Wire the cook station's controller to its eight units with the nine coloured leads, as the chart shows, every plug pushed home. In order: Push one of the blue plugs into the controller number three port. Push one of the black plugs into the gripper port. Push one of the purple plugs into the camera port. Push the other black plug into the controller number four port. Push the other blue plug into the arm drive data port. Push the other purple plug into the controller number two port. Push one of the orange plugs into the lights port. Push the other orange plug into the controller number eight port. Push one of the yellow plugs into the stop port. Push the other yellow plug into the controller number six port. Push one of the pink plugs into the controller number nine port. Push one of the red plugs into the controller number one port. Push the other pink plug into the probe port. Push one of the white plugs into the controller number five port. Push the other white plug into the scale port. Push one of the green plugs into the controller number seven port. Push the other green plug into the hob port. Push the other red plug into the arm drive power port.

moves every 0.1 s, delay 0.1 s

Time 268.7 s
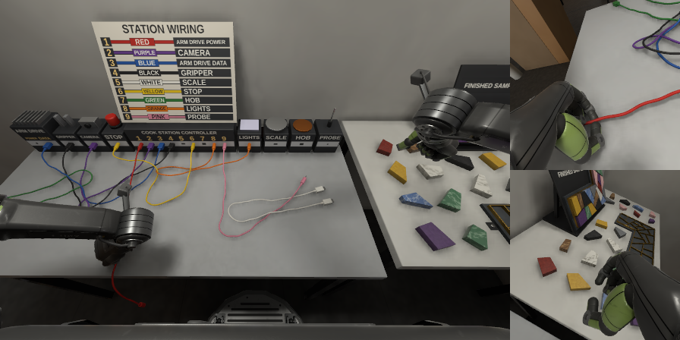C551 R603597348497594534600500509011t517528606i518565608m507543574r490540566l478539559e626543269 L404650303489596527593501536000t518463606i519448608m506456569r490460562l479460556e377561280 E500551

Li502507496m500500497l501499498
Lm500500497r500499497l500499498
L500497499t500492496m500500497l500500498
L500493499t500492496m500499498l500499498
L499489501i497507496m500499498r500499499
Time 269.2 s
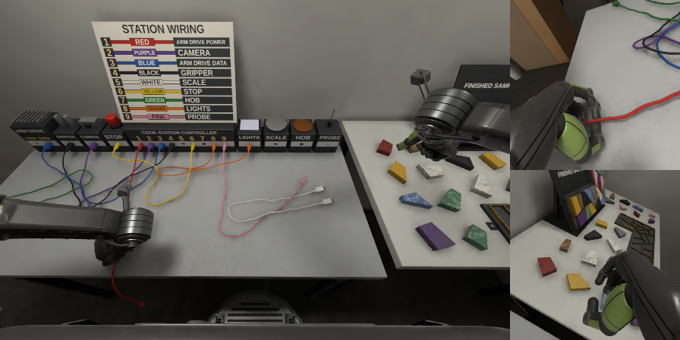C551 R603597348497594534600500509011t517528606i518565608m507543574r490540566l478539559e626543269 L404649303489596527593501536000t518463606i524449608m506456564r490459558l479459552e377560280 E500551

L499484505l500499499
L499478509r500499499
L498473512r499499499
L497470514501501500500t500491496i499508495
L496470515
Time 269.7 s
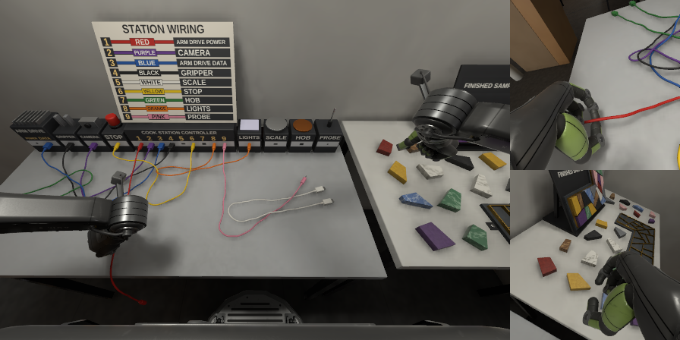C551 R603597348497594534600500509011t517528606i518565608m507543574r490540566l478539559e626543269 L404640307489596527593501537000t518463606i522448608m506455562r490458556l478458551e375556278 E500551

L495471515500501500500r500499500
L495471517500502500500
L495471517500502500500e498486496
L495472517500502500500
L494472518500503500500
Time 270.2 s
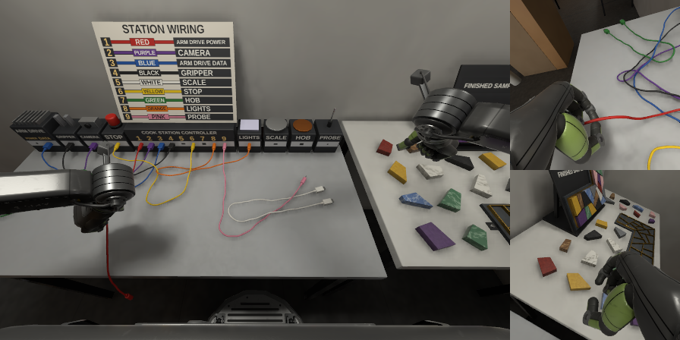C551 R603598348497594534600500509011t517528606i518565608m507543574r490540566l478539559e626543269 L401624316490596527594500534000t518463606i519448608m506455562r490457556l478458551e373549274 E500551

L493473518501504500500
L493473518501505500500
L493473519500505500500
L493473519500504500500
L493473519501504500500
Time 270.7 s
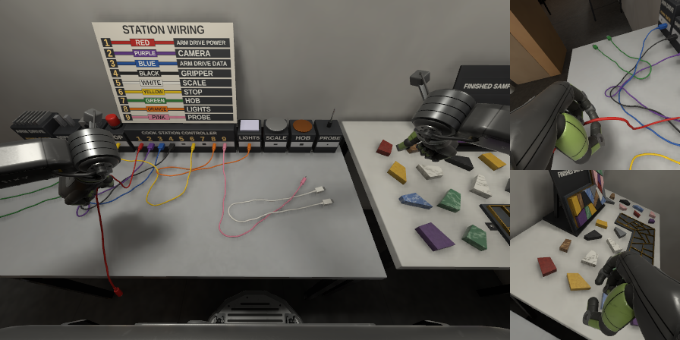C551 R603598348497594534600500509011t517528606i518565608m507543574r490540566l478539559e626543269 L398610327492596528596500527000t518463606i519448608m506455562r490457556l478458551e372545271 E500551

L493473520501505501500
L492474521501506501500
L492476521500506500500
L492476522500506500500e503489503
L492477522501506500500
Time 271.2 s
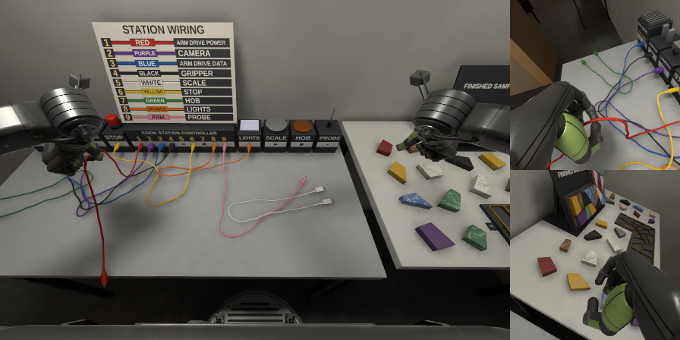C551 R603598348497594534600500509011t517528606i518565608m507543574r490540566l478539559e626543269 L394596338495596528598500518000t518463606i519448608m506455562r490457556l478458551e372541271 E500551

L492477523501506500500
L493480520501506500500
L494484516501505500500
L496490509500503501500
L498495503
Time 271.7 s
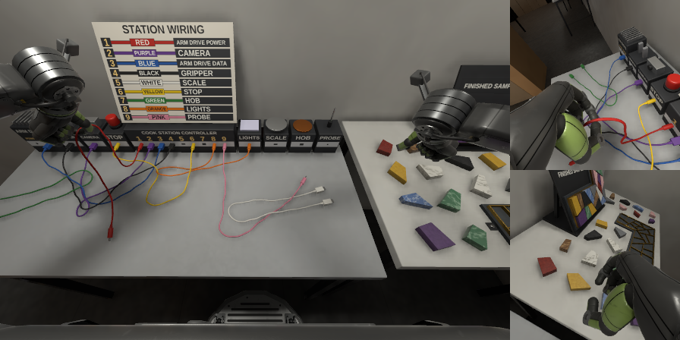C551 R603598348497594534600500509011t517528606i518565608m507543574r490540566l478539559e626543269 L390586350498596529600500507000t518463606i519448608m506455562r490457556l478458551e374537273 E500551

L500498500501500500500
hold
L500499498
hold
hold
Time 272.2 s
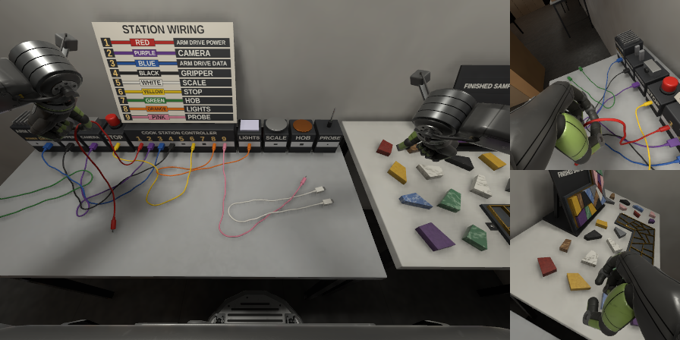C551 R603598348497594534600500509011t517528606i518565608m507543574r490540566l478539559e626543269 L390585351498596529600500506000t518463606i519448608m506455562r490457556l478458551e374536273 E500551

hold
hold
hold
hold
hold
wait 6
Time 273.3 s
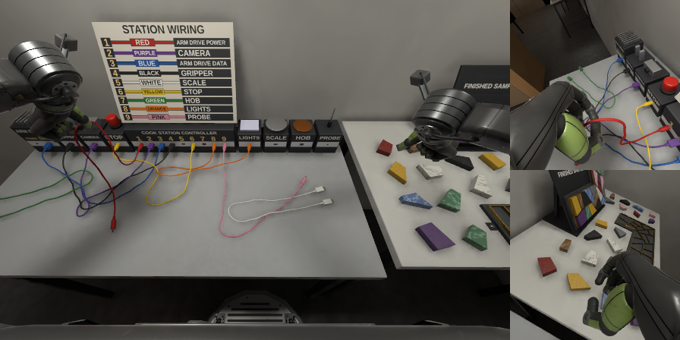C551 R603598348497594534600500509011t517528606i518565608m507543574r490540566l478539559e626543269 L390585351498596529600500506000t518463606i519448608m506455562r490457556l478458551e374536273 E500551

hold
hold
hold
L510500497500501500500
L522501495t501494496i501505496m500500502r500501501l500500501
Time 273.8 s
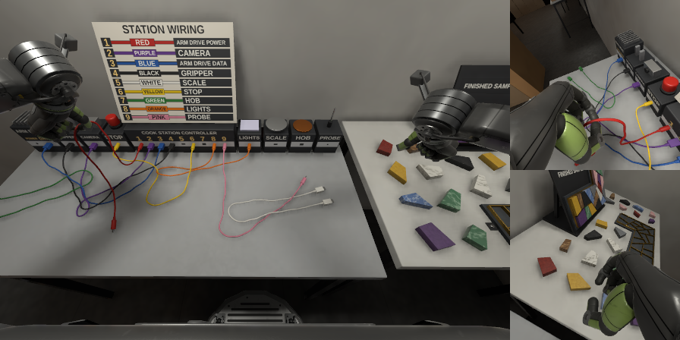C551 R603598348497594534600500509011t517528606i518565608m507543574r490540566l478539559e626543269 L390585351498596529600500506000t518463606i519448608m506455562r490457556l478458551e374536273 E500551

L531502493500502500500t500501499i499497499m500501506r500502504
L536503492499503500500t499507501i498488500m500502508r500502508l501502504
L539503492499503500500t500509502i498487500m500501505r500501505l501503507e512492517
L539504491500503500500t500508502i499490500m500500503
L538506490500503500500t500503499m500500502r500500502
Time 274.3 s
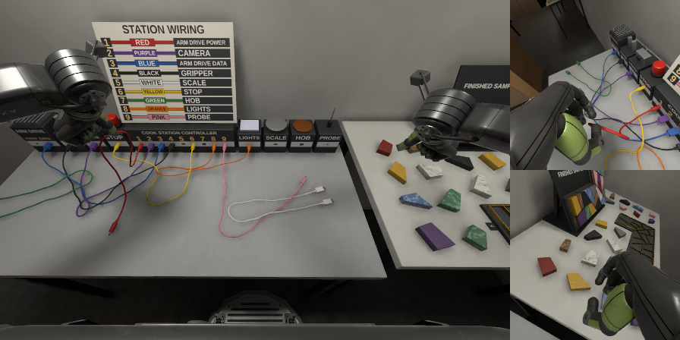C551 R603598348497594534600500509011t517528606i518565608m507543574r490540566l478539559e626543269 L406586348499596529600500502006t517469607i518438607m506457570r490459563l479460555e378534280 E500551

L537509489500504499500t500501499m500500504l500500502e516493518
L535514488500504499500r500500502e517490517
L533517487500504500500r500500502e517495518
L531518486499505500500e517502519
L530519485499505500500e517504519
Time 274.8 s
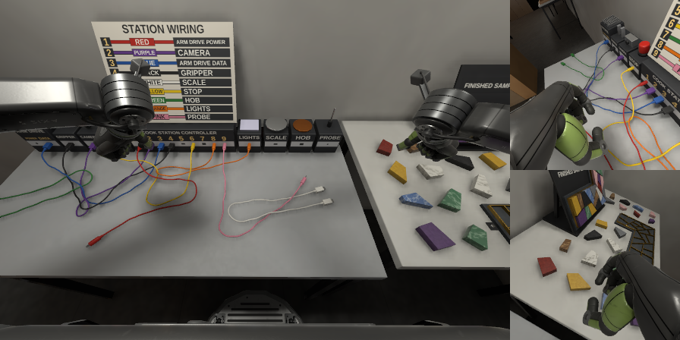C551 R603597348497594534600500509011t517528606i518565608m507543574r490540566l478539559e626543269 L426592342501595530600500495011t518472606i518434607m506457574r490459565l478461559e387530290 E500551

L530520485500505499500
L529520486500504499500
L524516489500504500500
L517511492500503500500e516499512
L508505495
